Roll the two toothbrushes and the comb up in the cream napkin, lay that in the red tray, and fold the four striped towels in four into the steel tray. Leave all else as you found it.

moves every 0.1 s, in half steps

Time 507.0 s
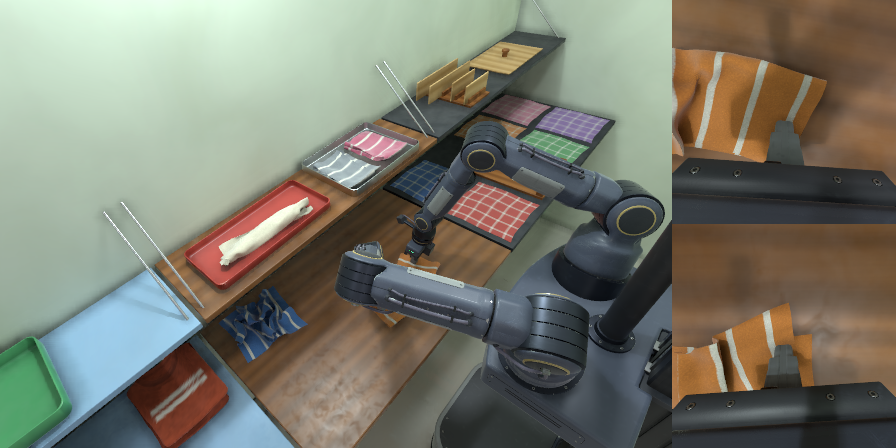C544 R539757461487599511564500577000e570627433 L507757414514598489436500423000e495648361

R527500516 L480502484
R527500516 L481502481e493508481
R527500516 L479502482
R527500516 L480502479
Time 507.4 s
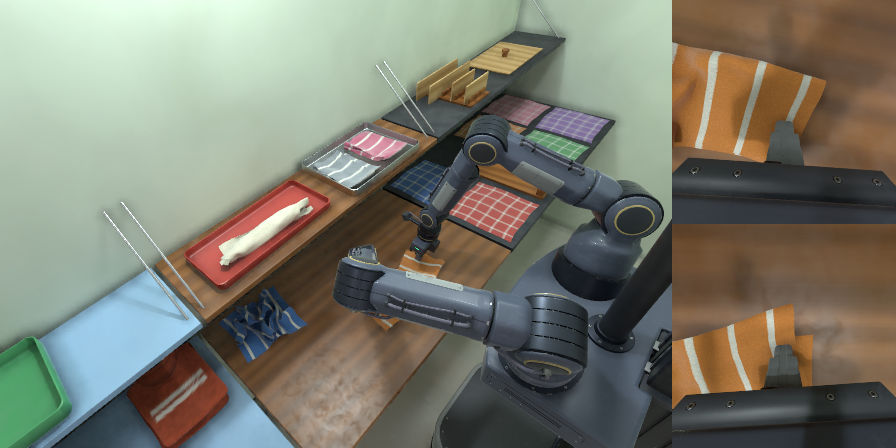C544 R544757464487598511564500577000e572626438 L503757411514598489436501423000e493649357

R527500516 L479502482
R526500515 L482502483
R517500508 L488502489
hold
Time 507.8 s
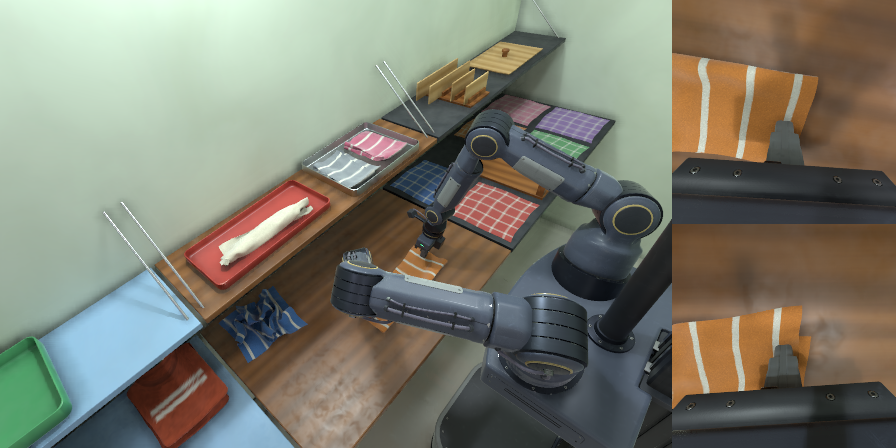C544 R548757466487598511564500577000e575625442 L500757408514598489436501423000e493648355

hold
hold
R502478496 L502480499
R502456492500500500510 L505458504498500501510
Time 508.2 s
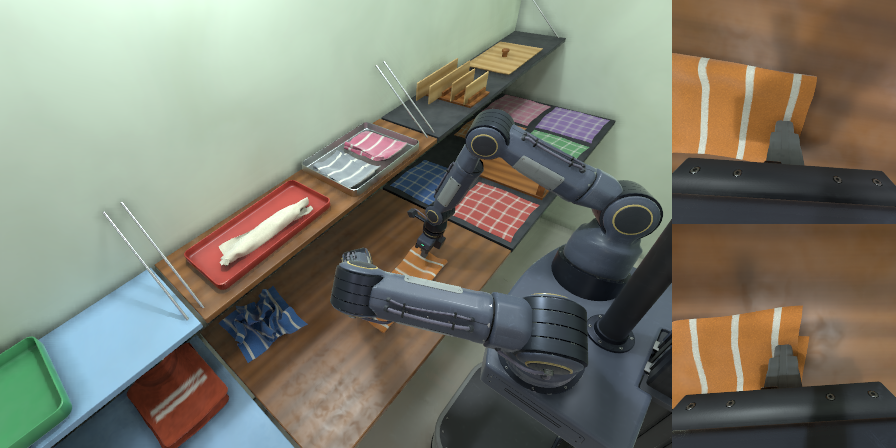C544 R549756466487599511564500577000e575624441 L499756408514598489436500423000e493648354

R501448478 L509448518
R502460461500500500520 L513458528500500500520
R502468442 L518466543
R500472429500500500527 L524470553500500500526
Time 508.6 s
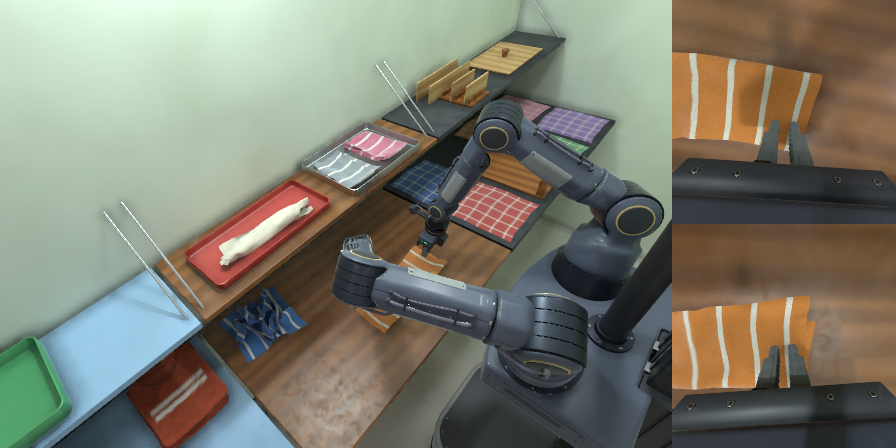C544 R548747459487598511564500577017e576616434 L501747413514598489436500423019e494643357

R497478424 L530478559
R489486426500500500507 L533486560500500500507
R483494431500504500500 L536494558500502500500e517516546
R477500437500506500507 L540500553501506502507e517520546
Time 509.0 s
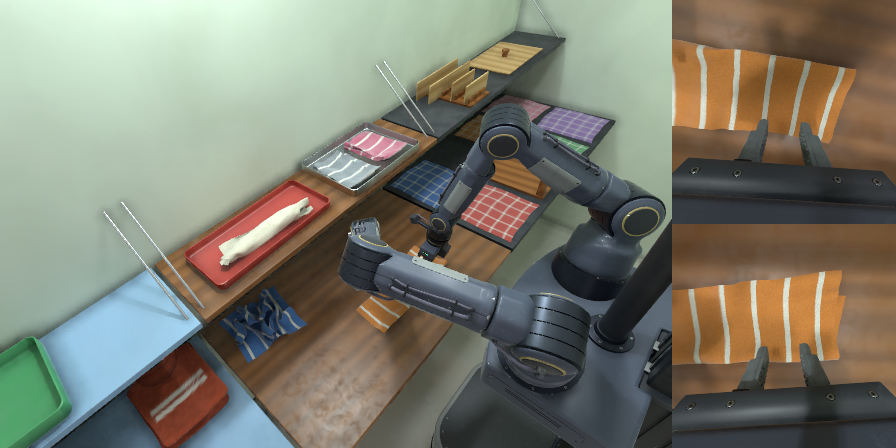C544 R546744444487598511564500577037e574612420 L508744425514598489436500423038e498643366

R472506437500506500500 L545504552501506502500
R467510436500506500508 L548510555500506500507
R461518435500506500500e479532421 L549516556500506500500
R459520443500506500500e480536427 L547520553500506500500
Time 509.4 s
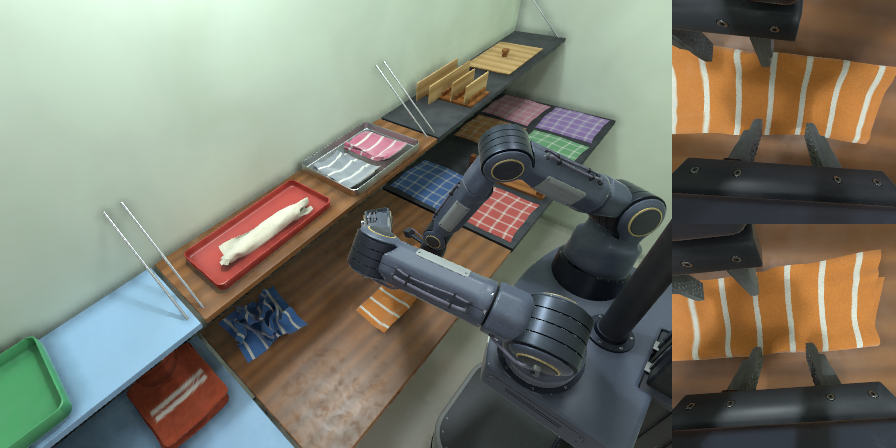C544 R539746431488598512568499573052e570616405 L517746437513598488432500426052e503648377

R472514463e489526455 L533514534
Re496510486
hold
hold
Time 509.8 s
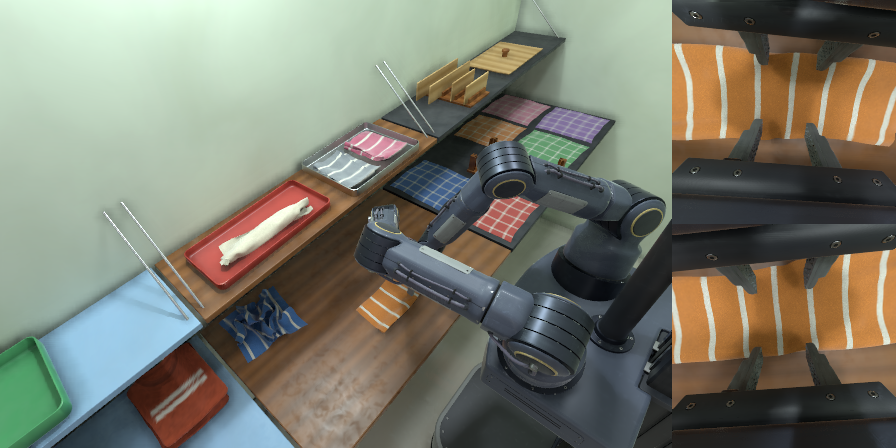C544 R535748427488598513569499572052e568619398 L521748441513598488431500427052e505650381

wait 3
R503500501
hold
L503498501
hold
hold
R500512500 L500512500
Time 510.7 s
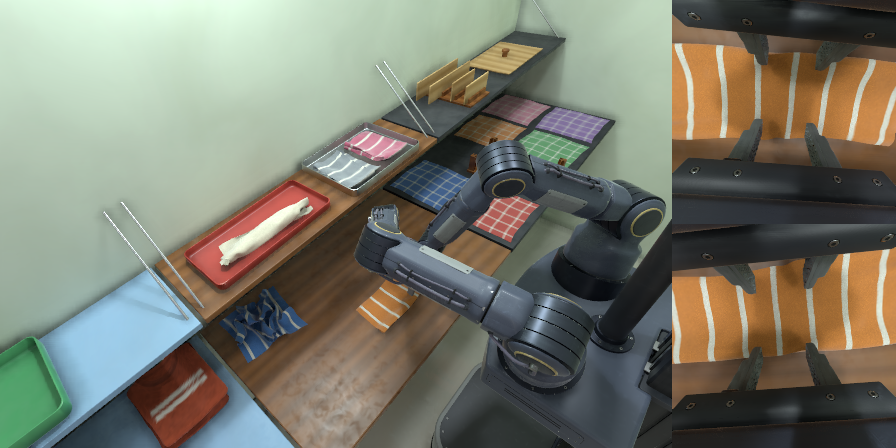C544 R535748427488598512569499572052e568619399 L521748441513598488431500427052e505650381

R500524500 L500524500
R500530500 L499532498
R500528500 L500530500
R500528500 L500528500
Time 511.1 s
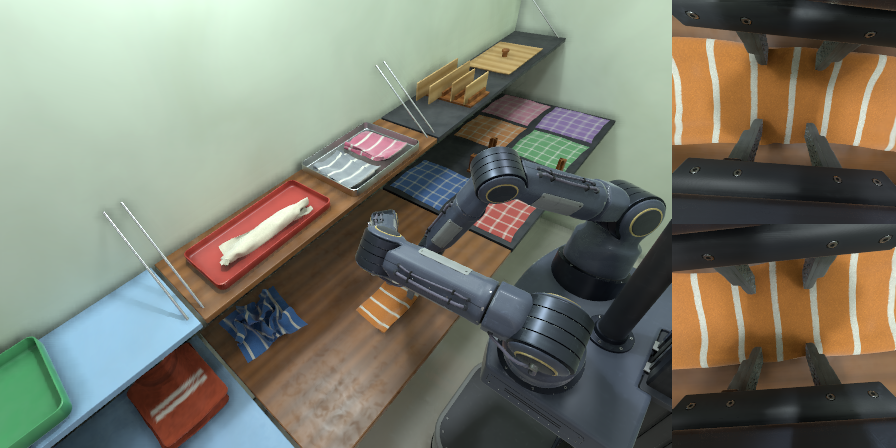C544 R535754427488599512569499572052e566624400 L520754441513598488431500427052e506654382

R503526501 L500524500
L502514499
R502504499 L502504499
hold
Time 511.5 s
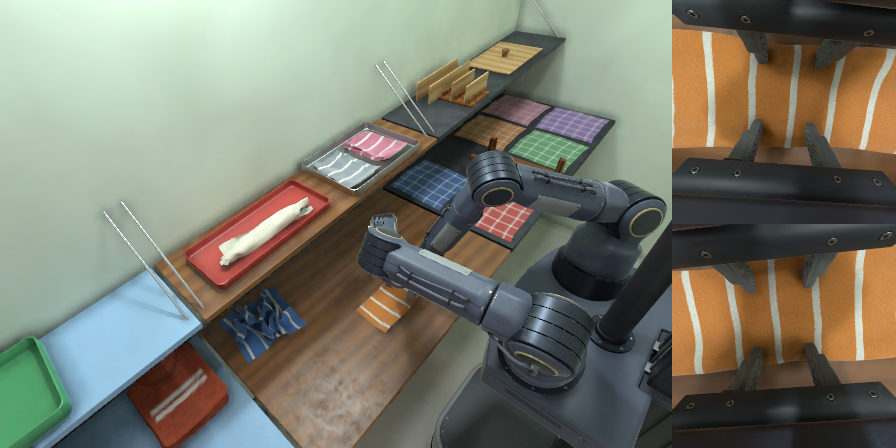C544 R535757427488598512569500572052e565626401 L520757441513598488431500427052e506656383

hold
R502502499500500500493 L502504499500502500493
hold
L502504499500500500500
hold
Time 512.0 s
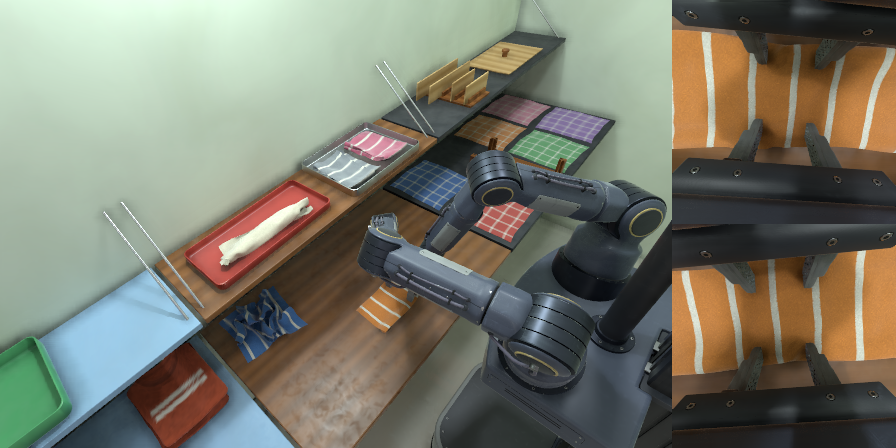C544 R535757427488598512569500572052e565626402 L520757441513598488431500428052e507656383

hold
R503502501500500500497 L503504498500500500497
hold
hold
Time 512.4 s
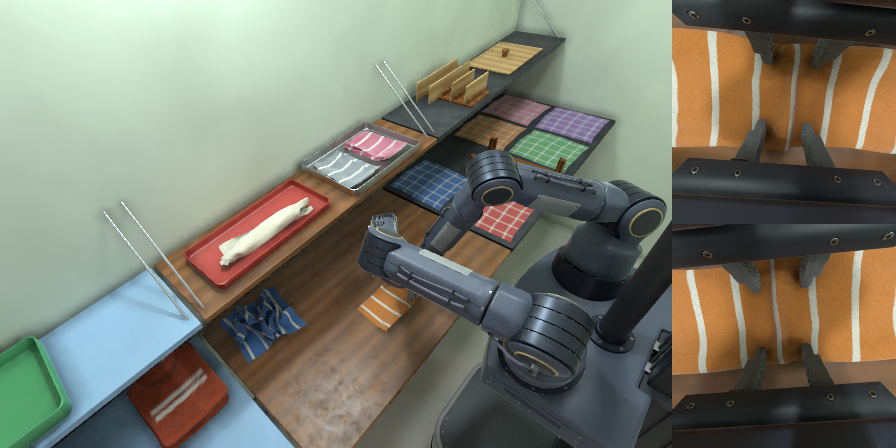C544 R535757427487598512569500573042e565626402 L520757441513599488431500428042e506656383

R503502501500500500493 L503504498500500500493
hold
hold
hold
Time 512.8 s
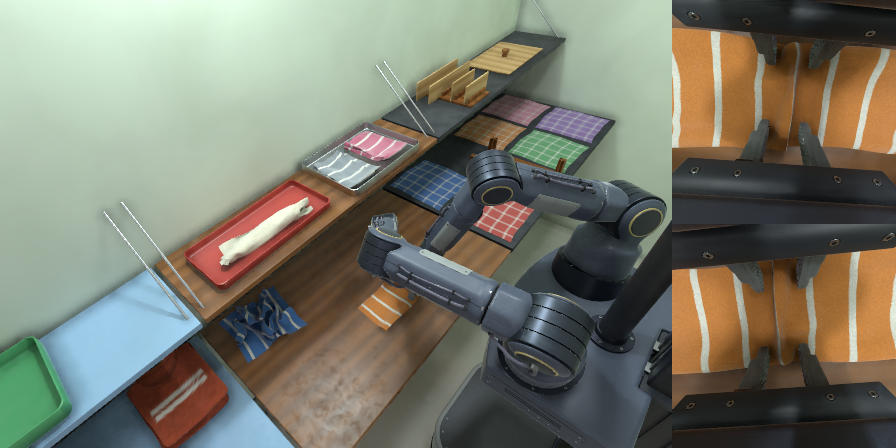C544 R535757427487599512569500573036e565626402 L520757441512599488431500428036e506656383

R503502501500502500493 L502504499500500500493
hold
R503502501502500499497 L502504499500500500497
hold
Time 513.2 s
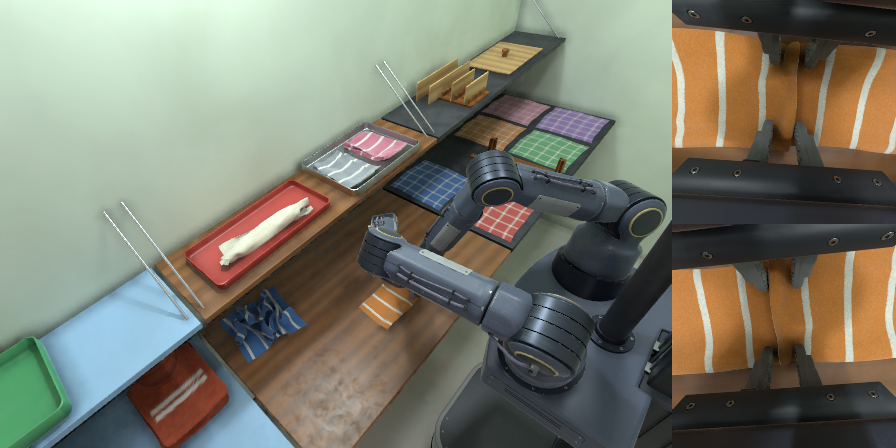C544 R535757427488598512569500572026e565626402 L520757441512599488431500428026e507656383

hold
hold
R503504501500500500494 L502504496500500500493
hold
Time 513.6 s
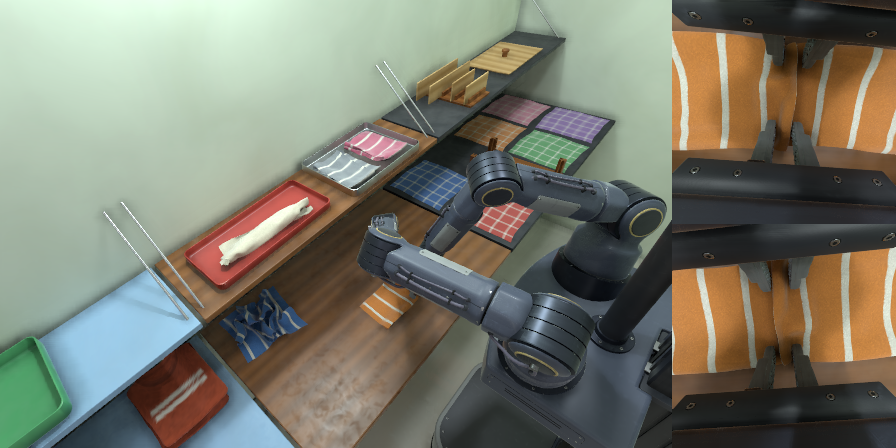C544 R535757427488598512569500572021e565627401 L520757441512599489431500427020e506656383

hold
hold
R503502501500500500493 L503504498499500498493
hold
R503502501500500500497 L501504497500500500497
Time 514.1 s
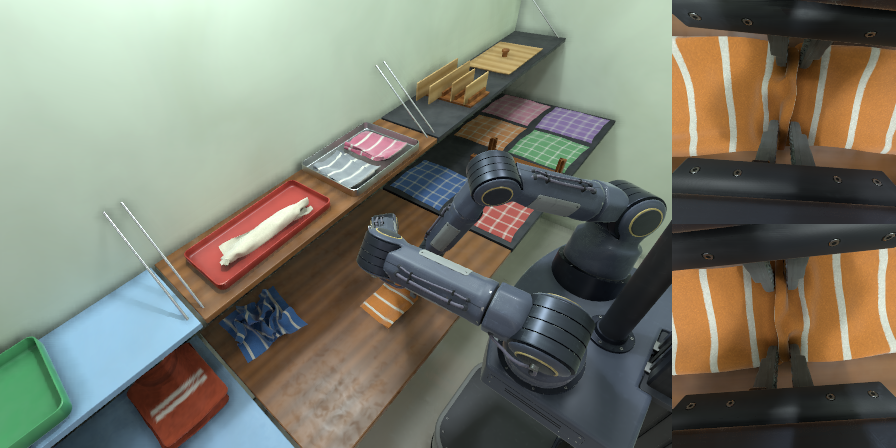C544 R535757427488599512569500572014e565626402 L520757441513598488431501427014e506656383

hold
L501504497
hold
R503502501500500500496 L501504497498500501496
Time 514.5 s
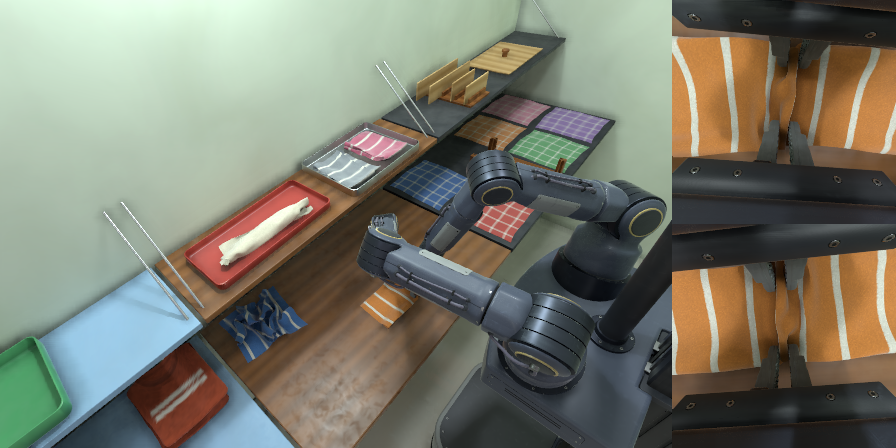C544 R535757427487599512569500572009e565626402 L521757441513599489431501428010e506656383

hold
R503502501500500500497 L501504497498500501497
hold
L501504497500500500497
L501504497500500500497
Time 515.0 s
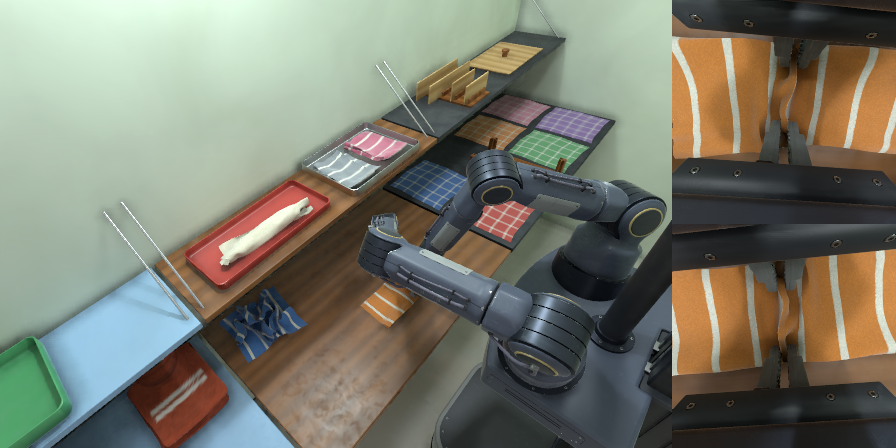C544 R535757427487599512569500573008e565626402 L521757441513599488431500428009e506656383

R503502501502500499497 L501504497500500500497
hold
R504502500500500500497
hold
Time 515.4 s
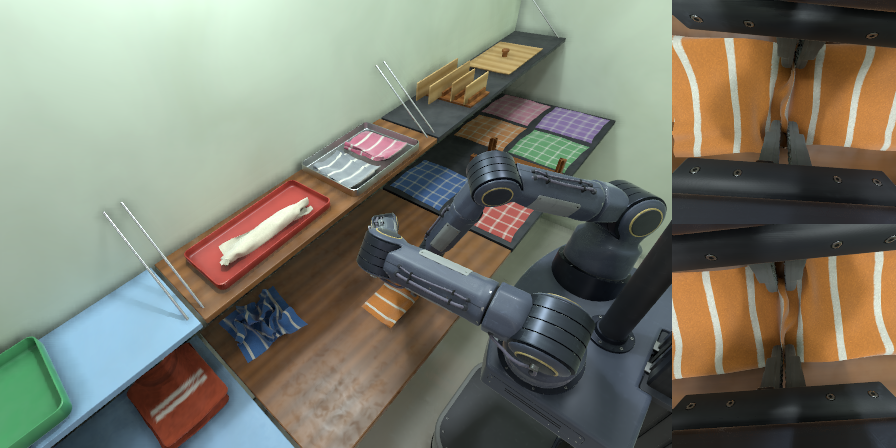C544 R535757427488598512569500573003e565626402 L521757441513599489431501428009e506656383

hold
hold
R506484499 L501484494498498501500
R508466497502496499500 L502466492498496501500
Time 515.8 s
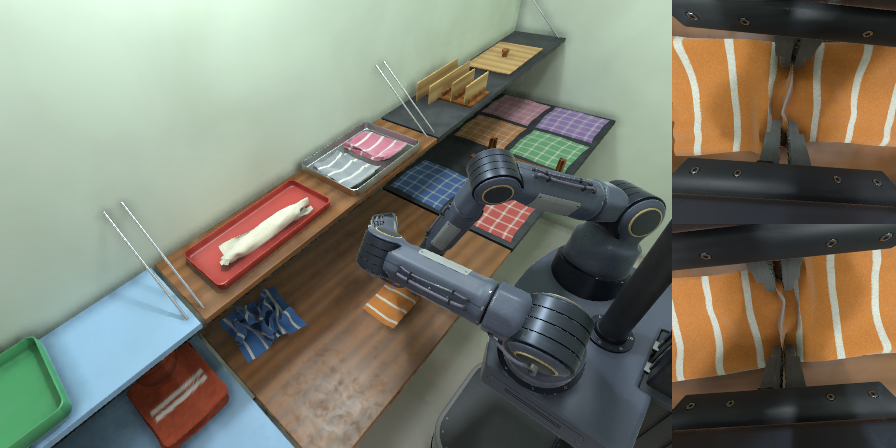C544 R535755427487598512569500573003e565626402 L520755441513598488432500427008e506655383

R508452497500494500500 L505452492500494500497
R511452495500494500500 L507452493500494500500
R511452495500494500500 L509452492500492500500
R511456495500492500500 L509456492500492500500
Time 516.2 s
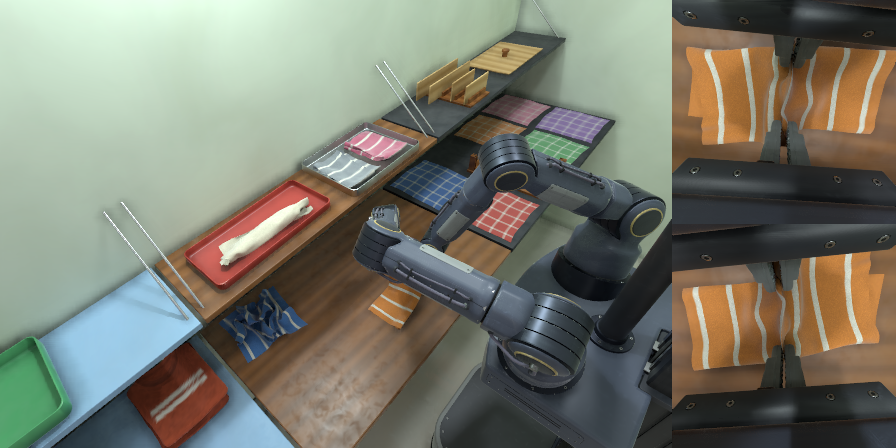C544 R537745426487598511565500576003e570617401 L522746439513598489435500424007e505648380

R508472497 L506472494
L503488498
hold
hold
hold
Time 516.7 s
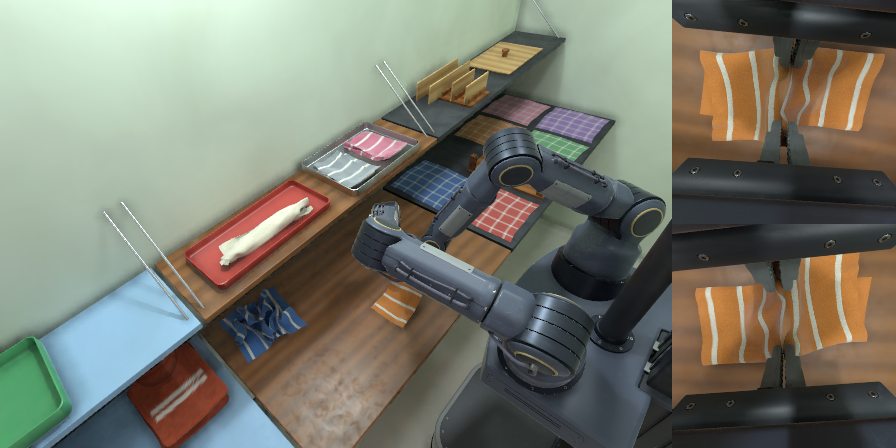C544 R537743426487598511564500577003e571614401 L522743439514598489436500423007e505645379

hold
R518462498500488500500 L511464491500488500500e495476484
R532426499500474500500 L520428483500474500500e493448469
R539408499500466500500 L525408480501466502500e496430463
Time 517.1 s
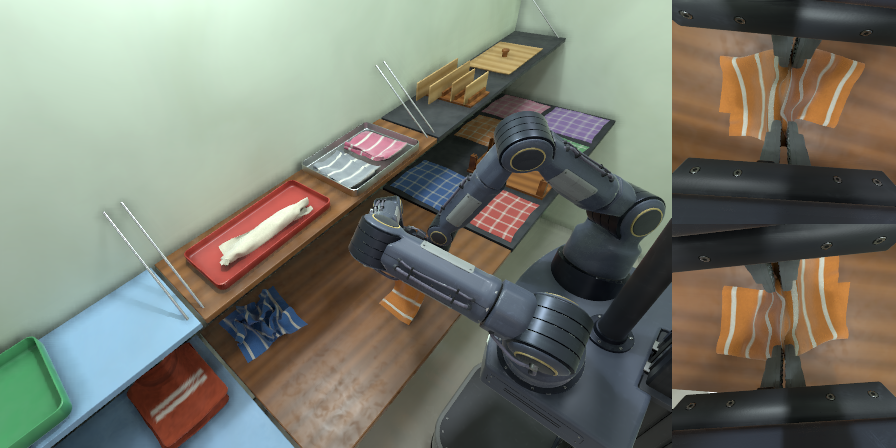C544 R541734426485598509555500584003e576607402 L524734437515599491445500416007e504639376

R536416501500468500500 L525414480500466500500e500436467
R528420504500468500500 L518420484500468500500e503442467
R523424507502468499500 L515424486499468498500
R518432510503468498500 L513430490502468499500
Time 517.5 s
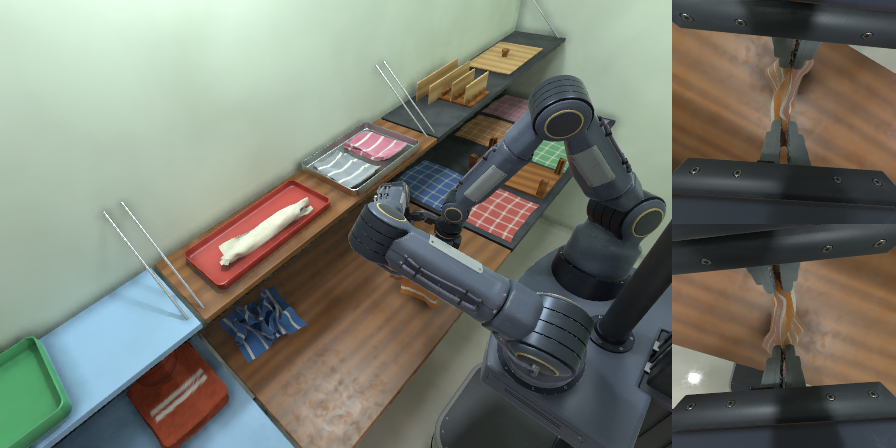C544 R546718427484598507534499594003e590593406 L528718434516599495466501406007e504626369

R515434512504470500500 L509432492504468500500
R511438514507470500500 L507438493504468500500
R510442515507470500500e543472501 L506442494504468500500
R506444517506470499500 L504444495507468500500
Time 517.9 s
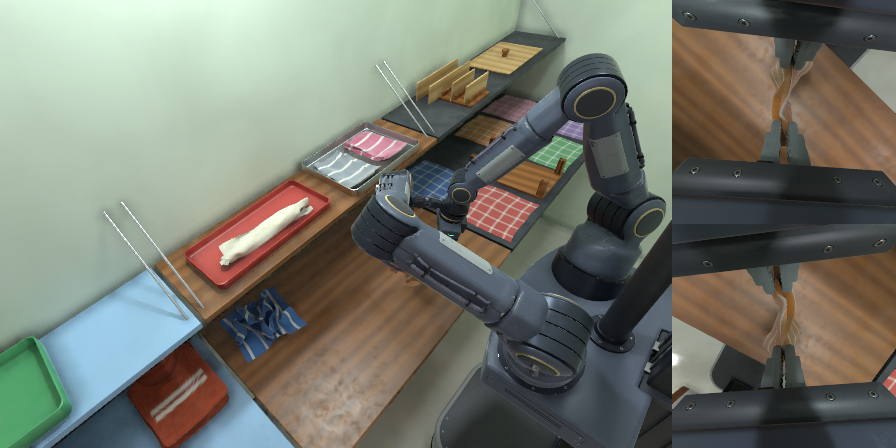C544 R548705430482598507513495599003e601585407 L529705432517599503489505401008e506616361

R505448516506472499500 L506446494507470500500
R503446517507470500500 L506446494507468500500
R503448517507470500500 L504448495506468499500
R502448518507470500500 L502448496506468499500
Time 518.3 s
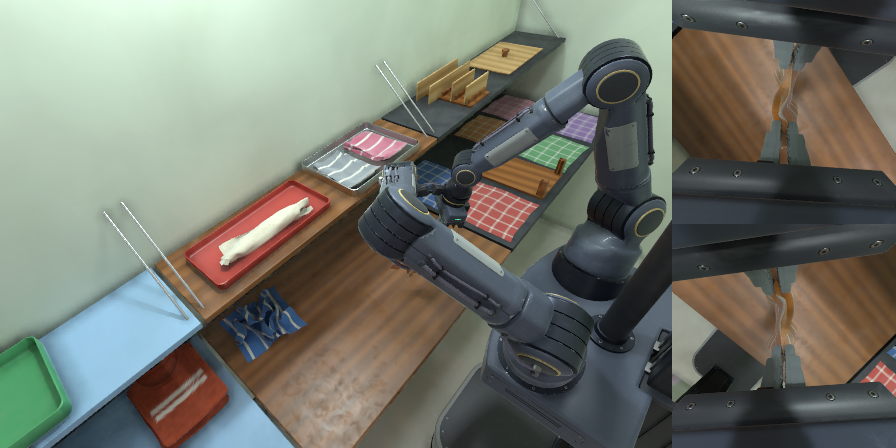C544 R549694433481598508492491599003e610580409 L529695431515598511512510401008e510607354

R500448519507470500500 L502448496504468500500
R499448517506470501500 L502446496506468501500
R499450517506472501500 L503448498507470500500
R496448517509476504500 L502448499511472503500
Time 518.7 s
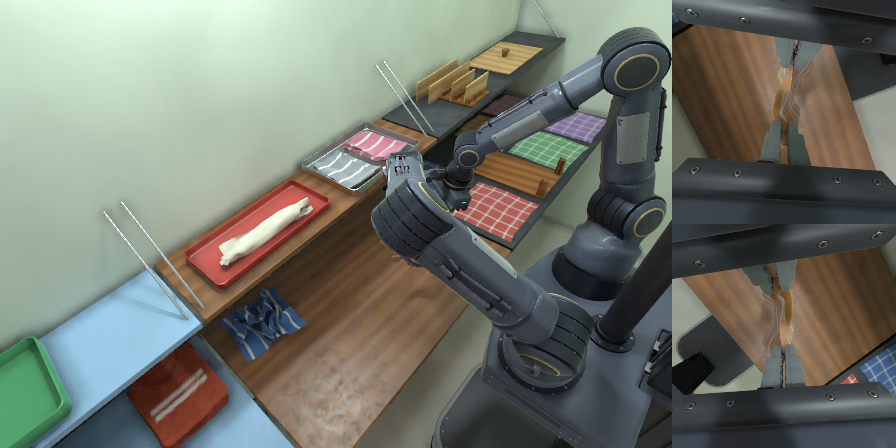C544 R548685437479597508474487596003e618578413 L529685431512598518531513406008e514599348

R496448517513480506500 L501448502513476506500
R495446518515482509500 L500446504515476509500
R494448520515482509500 L501448506514476510500
R490450522515482509500 L498450508514476510500e530474476
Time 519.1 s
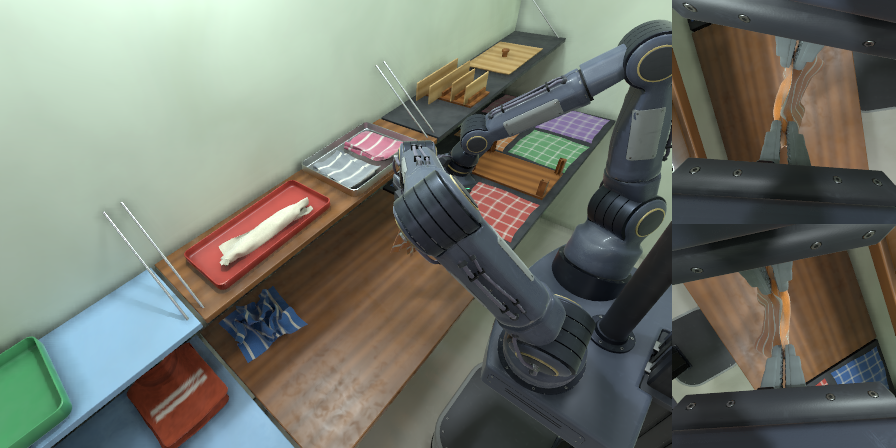C544 R547675441472595514462476589003e626575414 L529675432503596529546525415008e522592341

R489452524515482509500 L496452509515478509500
R488450522515484509500 L493450511515478509500
R486448523516484511500 L493448511515476509500
R484446524516482511500 L492446514515476509500
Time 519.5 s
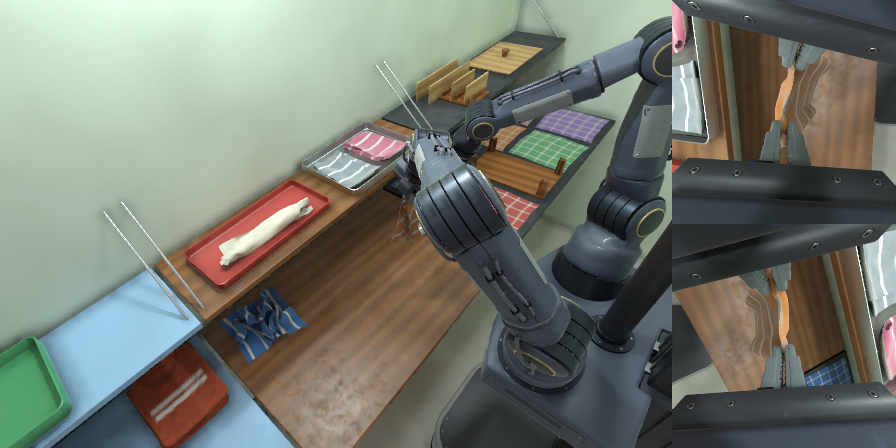C544 R544663447463590521453462579003e632575415 L527663435489591540559538429008e528587337

R483446525515482509500 L491446513515476509500
R478444525515482509500e515498502 L490442514516476511500
R477442524515484509500 L490440514516478511500
R474434526517490513500 L485436517515484512500
